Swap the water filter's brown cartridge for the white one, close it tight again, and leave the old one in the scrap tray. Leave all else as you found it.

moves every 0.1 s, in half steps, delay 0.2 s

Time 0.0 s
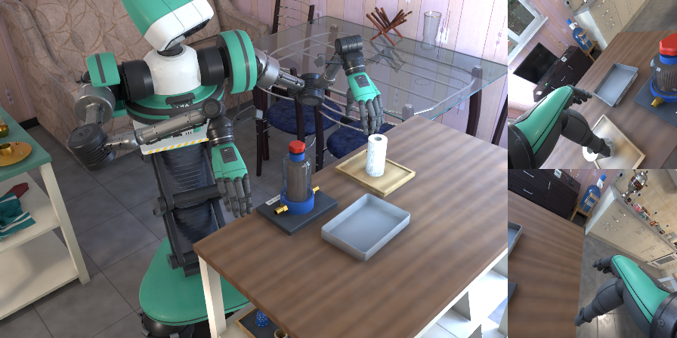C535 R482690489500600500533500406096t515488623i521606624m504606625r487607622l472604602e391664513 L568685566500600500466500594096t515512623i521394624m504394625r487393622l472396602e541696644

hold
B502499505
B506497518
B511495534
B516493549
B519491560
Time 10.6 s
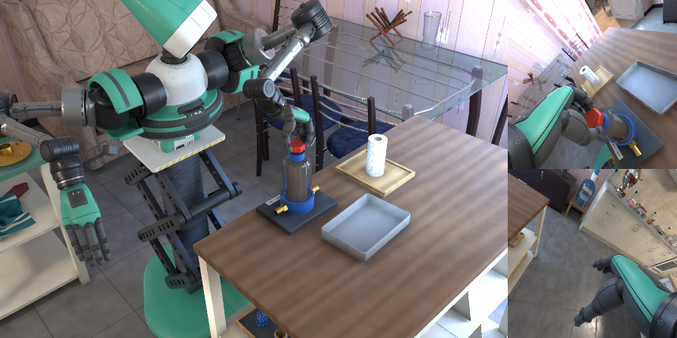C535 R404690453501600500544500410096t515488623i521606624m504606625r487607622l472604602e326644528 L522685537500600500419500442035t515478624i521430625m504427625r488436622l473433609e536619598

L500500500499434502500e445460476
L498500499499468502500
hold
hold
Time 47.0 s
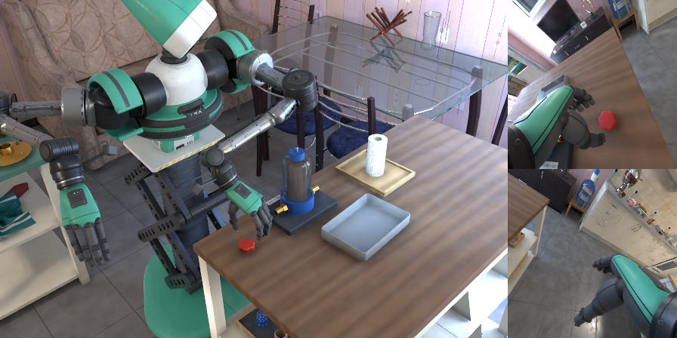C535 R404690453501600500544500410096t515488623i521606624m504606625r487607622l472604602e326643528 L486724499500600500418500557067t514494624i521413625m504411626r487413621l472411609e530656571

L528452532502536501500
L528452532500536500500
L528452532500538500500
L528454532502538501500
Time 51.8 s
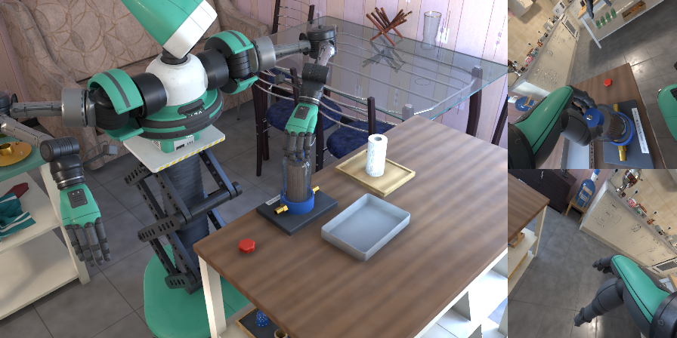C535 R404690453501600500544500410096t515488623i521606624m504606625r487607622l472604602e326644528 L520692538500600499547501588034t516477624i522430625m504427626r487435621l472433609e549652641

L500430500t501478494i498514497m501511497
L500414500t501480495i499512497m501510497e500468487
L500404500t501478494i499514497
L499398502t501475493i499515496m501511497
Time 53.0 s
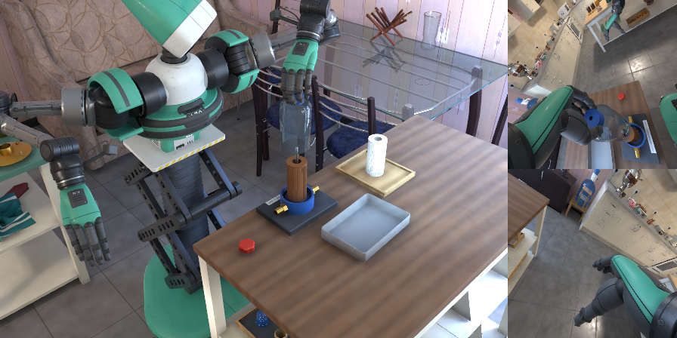C535 R404690453501600500544499410096t515488623i521606624m504606625r487607622l472604602e326643528 L519645533500600500544500590034t516477624i521430626m503428626r487436622l472435609e549635628

L484564429498486499500t499482496i499511497m501510497e497502461
L485582441498484499500t499484496i499510497m501509497e500510473
L487590446498484499500t500485497i499508498e501516471
L489592447500484500500e500520464
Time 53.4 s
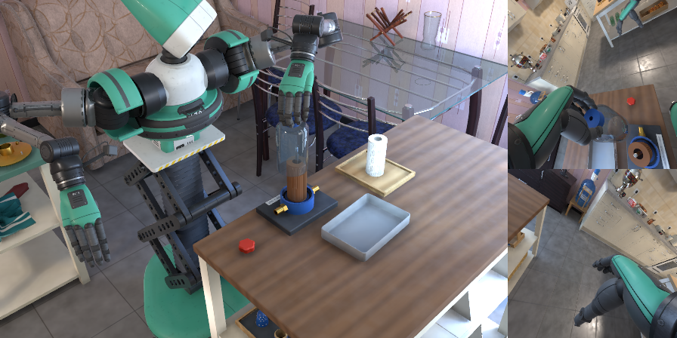C535 R404690453501600500544500410096t515488623i521606624m504606625r487607622l472604602e326643528 L515657515500600501533499594034t515479625i522431626m504428626r487436622l472435609e548634614

L487590446497484501500t501479495i499510498m501510497e499522462
L487592446497486501500t501477494i499511497e496520460
L487592446498486499500t501476494
L488592449498486499500t501477494
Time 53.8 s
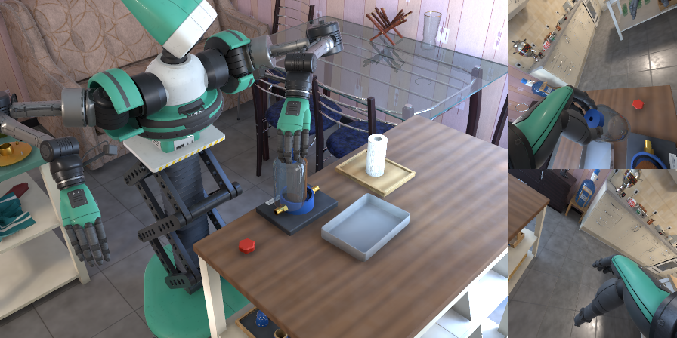C535 R404690453501600500544500410096t515488623i521606624m504606625r487607622l472604602e326643528 L512677503500600501522499597034t515479625i522431626m504428626r487437622l472435609e547638606

L489592452498484499500t501478494
L492586462498488499500e491522464
L497570480
L498552495
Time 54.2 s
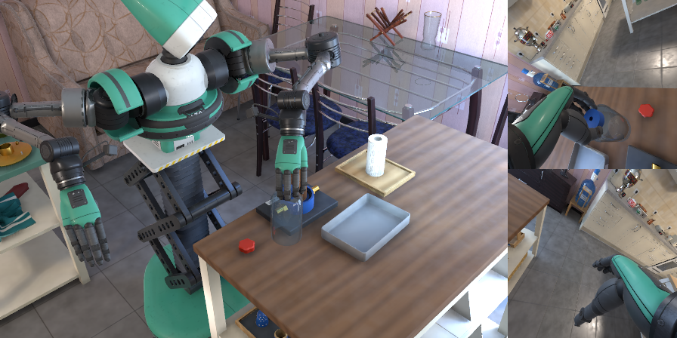C535 R404690453501600500544500410096t515488623i521606624m504606625r487607622l472604602e326644528 L510696493500600501513499599034t515478624i522431626m504428626r487437622l472435609e545643596

L500538500
L500520500
L499508502
Lt501477494i499512497
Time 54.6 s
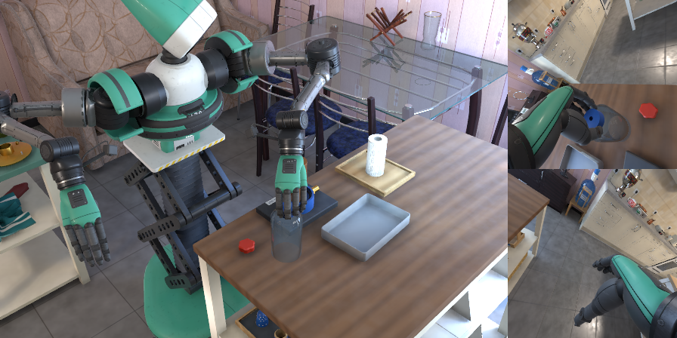C535 R404690453501600500544500410096t515488623i521606624m504606625r487607622l472604602e326643528 L510704492500600500512500599034t515478624i522431625m504428626r487437622l472435609e545647595

Lt501476494m500511497
hold
L502504501502498501500t501487498i499506499m500505499
L502504501502496501500t500501500i500501500m501500500
L502502501i500499500m501499500r500499500l500499500
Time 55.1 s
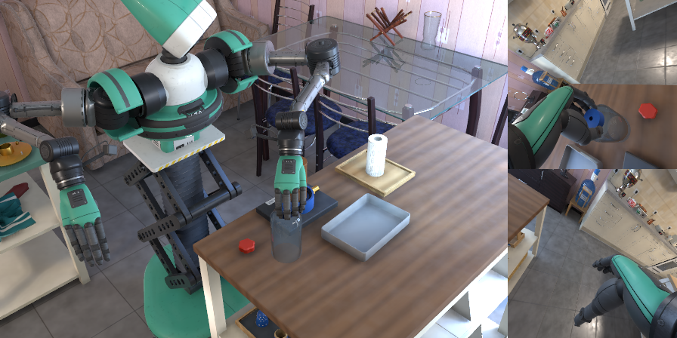C535 R404690453501600500544500410096t515488623i521606624m504606625r487607622l472604602e326643528 L509704492500600500512500599034t515478624i522431625m503428626r487437622l472435609e545647595

L504500502500502500500t500501500i500498500m500498500r500498500l500498500
L504486504t500501500i500498500m500498500r500497500l500497500
L504464511500502500500t500502500i500497500m500497500r500496500l500496500
L505446530500506500500t500507499i500491499m500493499r500488500l500487500
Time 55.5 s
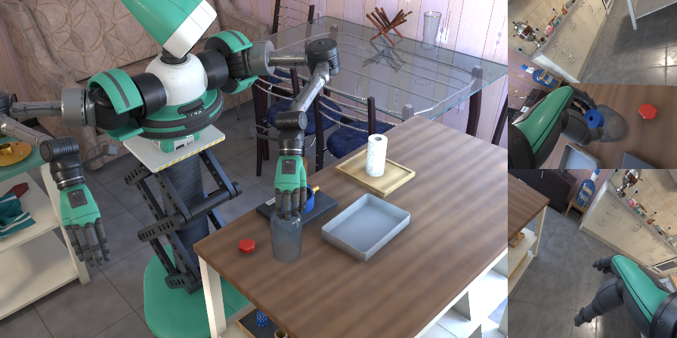C535 R404690453501600500544500410096t515488623i521606624m504606625r487607622l472604602e326644528 L509704492500600500511500599038t515481625i522429626m504426626r487436622l472434609e545647595

L510444555500514500500t500511499i499485499m500489499r500484500l499480500e515476555
L518444576500518500500t500515500i499483500m500485499r500479500l500482500e518480574
L520444589500520500500t500515500i500485500m500485500r500482500l501486498e518494583
L520448593502520501500i500491500m500490500r500486500e516502589
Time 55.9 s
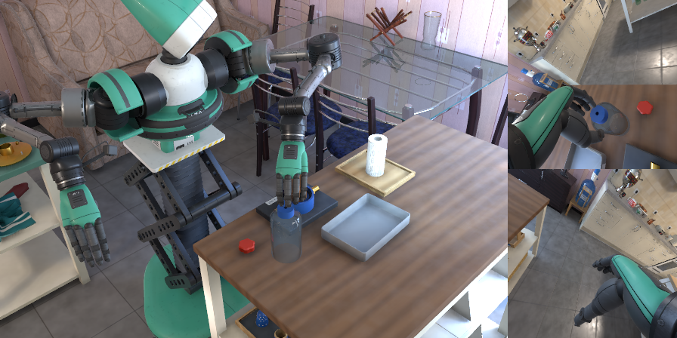C535 R404690453501600500544500410096t515488623i521606624m504606625r487607622l472604602e326644528 L511695498500600500517500599052t515487624i522420625m504419626r487424622l472421610e547643602

L520454593502520501500l501494497e509502588
L518464583502520501500e504506576
L514480570503516499500
L512500560503514499500
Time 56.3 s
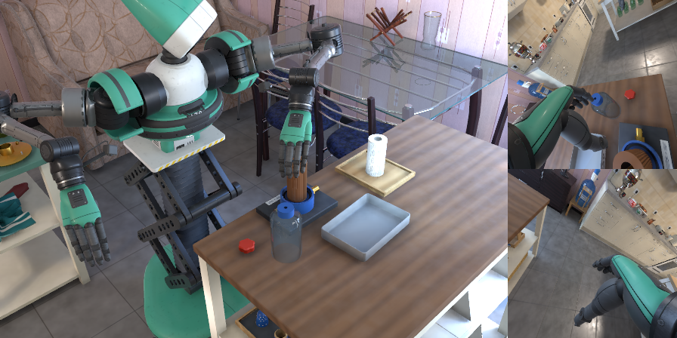C535 R404690453501600500544500410096t515488623i521606624m504606625r487607622l472604602e326644528 L516684517500600499530501595081t515501624i521405625m504405625r487405622l473407608e550643621

L513518558502514501500
L514536556502514501500
L512550547502514501500
L507546530502510501500
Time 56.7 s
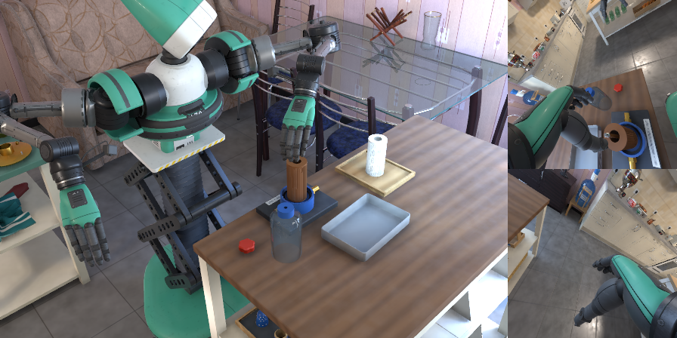C535 R404690453501600500544500410096t515488623i521606624m504606625r487607622l472604602e326644528 L519683531501600499541500591082t515502624i521405625m504405625r487404622l473407608e550646634

L503524513
hold
hold
hold
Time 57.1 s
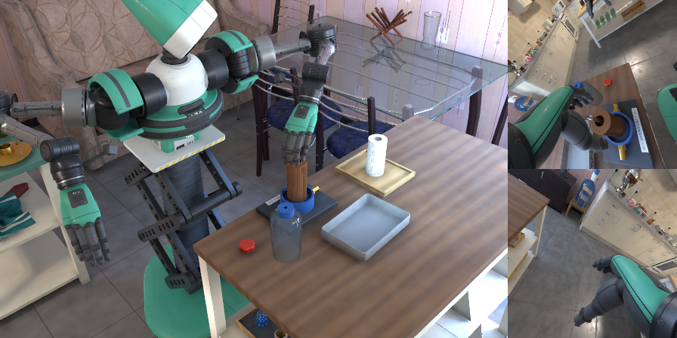C535 R404690453501600500544500410096t515488623i521606624m504606625r487607622l472604602e326644528 L520691539500600500547500588082t515502624i521405625m504405625r487404622l473407608e549651641

L499522502t500492500i500506500m500505500r500505500l499507501
L499544502t500487500i500512500m500511500r500511500l499512501
L499552502t500486500i500512500m500512500r500511500l499512501
L500544500t500487500i500512500m500512500r500511500
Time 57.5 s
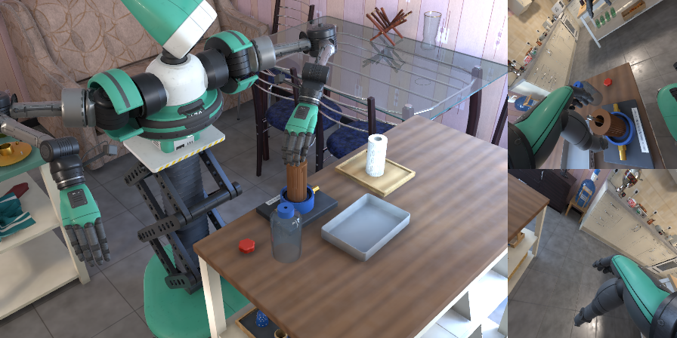C535 R404690453501600500544500410096t515488623i521606624m504606625r487607622l472604602e326644528 L520695539500600500547500588075t515498624i521408625m504407625r487407622l473412610e549652641

L499526502t500495500i500502500r500507500l500499499
Lt500491500i500505500m500502500r500506500l500499500
L499502502t501475496i500512499m500505499
Lt503460488i499521496m501510497
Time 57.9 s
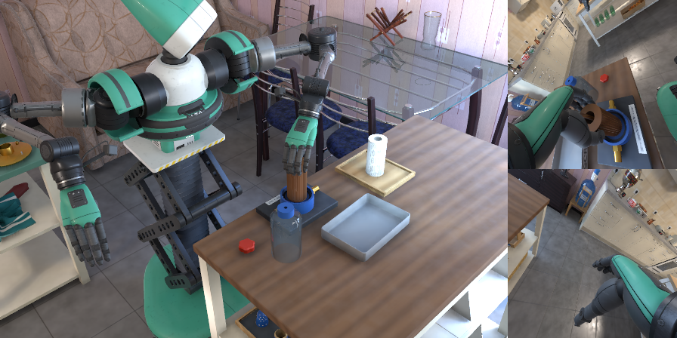C535 R404690453501600500544500410096t515488623i521606624m504606625r487607622l472604602e326644528 L520702539500600500547500588054t515487624i521419625m504418626r487419622l472421609e549654641

Lt504459487i499522496m501512497
Lt504458485i499526494m501516496r500502500l500502500
Lt504460486i499527494m501517497r500504500l500504500
hold
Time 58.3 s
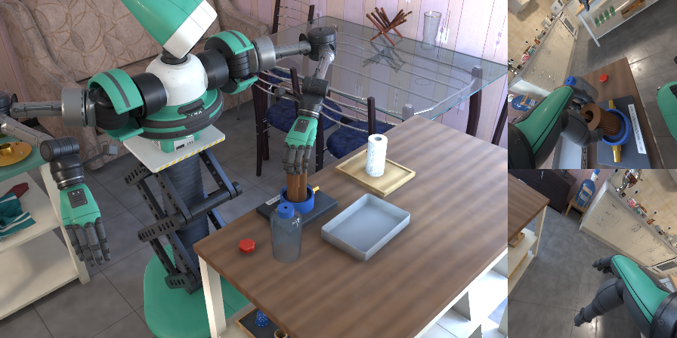C535 R404690453501600500544500410096t515488623i521606624m504606625r487607622l472604602e326644528 L520702539500600500547500588049t515482624i521419625m504417625r487422622l472420610e549654641

L500498500t504462487i499525495r501506499
L500486500t504465489i499523495m500515497e499488497
L500466500t503468491i499522496m500514497
L500436500t502470492i499520497m500513498r500503499
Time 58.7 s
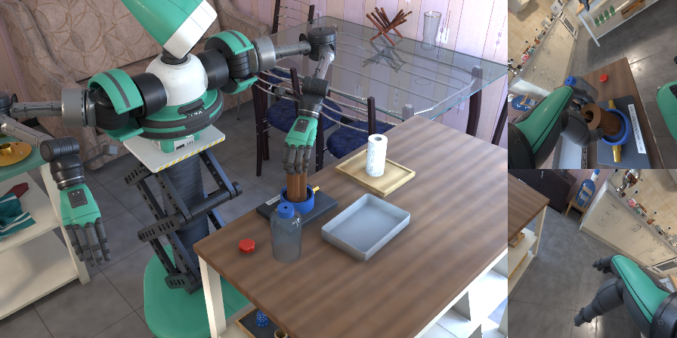C535 R404690453501600500544500410096t515488623i521606624m504606625r487607622l472604602e326644528 L520701539500600500547500588049t516483624i522420625m504418625r488425622l472424610e549653641

L498414499500502500500t501472493i499518497m501512498
L500400500t501474494m501511498
L500396500t501475494i499517497r500502500
L500394500t501475494i499516497m500510498r500501500e496466485
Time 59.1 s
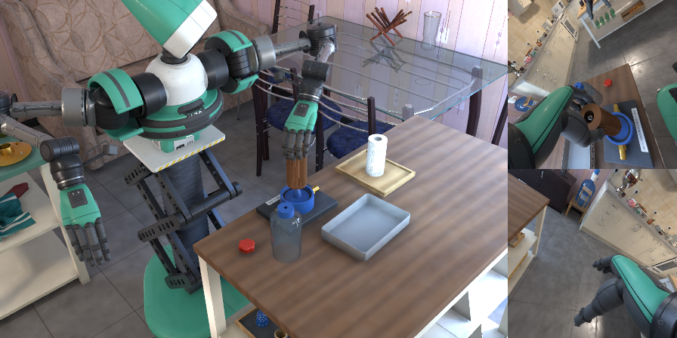C535 R404690453501600500544500410096t515488623i521606624m504606625r487607622l472604602e326644528 L520684539500600500548500588050t516484625i522420625m504418625r487426621l472424610e549649640

L500394500t501473494e497462483
L504402497t502469492i499519497m500512498r501502500e497464479
L512420495t502466490i499521496m501513497r501503500
L526446484500498500500t502465490
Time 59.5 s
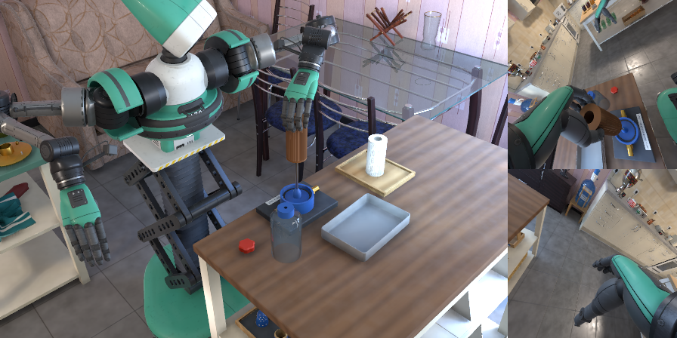C535 R404690453501600500544500410096t515488623i521606624m504606625r487607622l472604602e326643528 L520665539500600500548500588050t516484624i522420625m504418625r487425622l472424610e549643638

L540474478
L552500473500498500500t502466490r500502499
L561522468500496500500
L565550464
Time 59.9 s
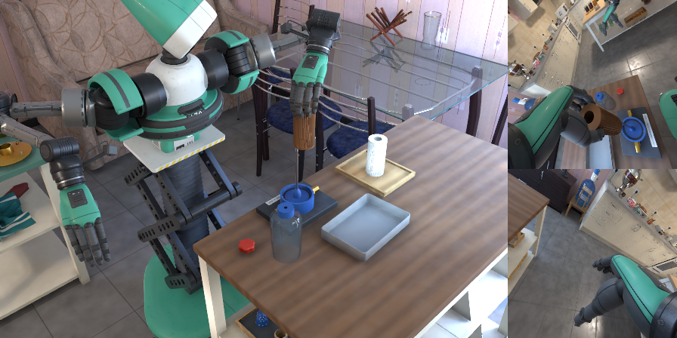C535 R404690453501600500544500410096t515488623i521606624m504606625r487607622l472604602e326644528 L527655535500600500547500588049t516484624i522421625m504418625r488426622l472424610e549639633

L567570465500496500500t502468491i498520497m500512498e505520485
L565580464498496499500e505520487
L565582464498496499500e505522482
L565584465498496499500t502469492i499519497
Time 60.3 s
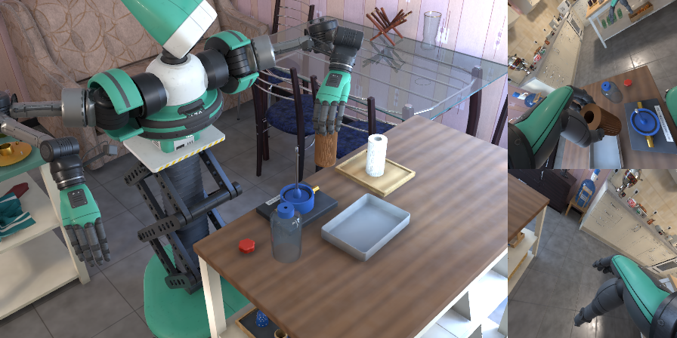C535 R404690453501600500544500410096t515488623i521606624m504606625r487607622l472604602e326644528 L541667527499600501544500590049t516484624i521420625m504418625r487426621l472424610e550642628

L565584465499496497500t501470492
L565584464499494497500
L565584464t501471493i499518497m501511498
L558586469498496499500
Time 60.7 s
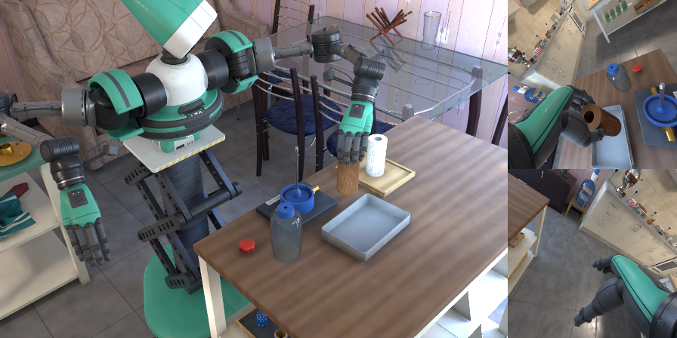C535 R404690453501600500544500410096t515488623i521606624m504606625r487607622l472604602e326644528 L555685520500600501542500591050t516484624i521420626m503418626r487426621l472424610e551648623

L548586475500496500500e497528465
L530578484e497524476
L513564491e497522487
L504546497
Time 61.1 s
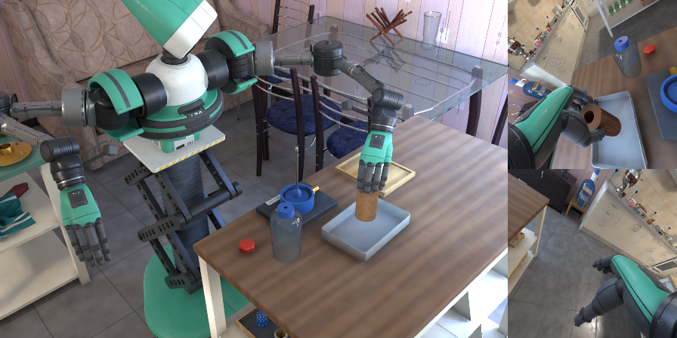C535 R404690453501600500544500410096t515488623i521606624m504606625r487607622l472604602e326644528 L567704514499600501539499592050t515484624i521420626m504418626r487426621l472424610e551655614

L500532500
L500514500
hold
hold
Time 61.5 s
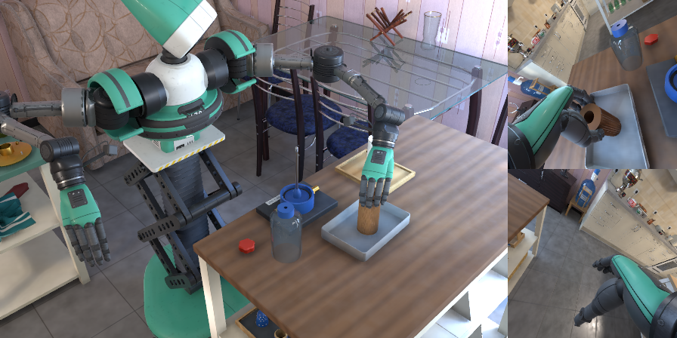C535 R404690453501600500544500410096t515488623i521606624m504606625r487607622l472604602e326643528 L568714513500600501539500592050t515484624i521420626m504418626r487426621l472424610e551659612

L500500500500496500500t501485498i499509499m500506499r500501500
Lt501500500i500501500m500501500r500501500
L500498500t500501500i500499500m500499500r500499500l500499500
L499492502500504500500t500501500i500498500m500498500r500498500l500498500
L500474504t500501500i500498500m500497500r500497500l500497500
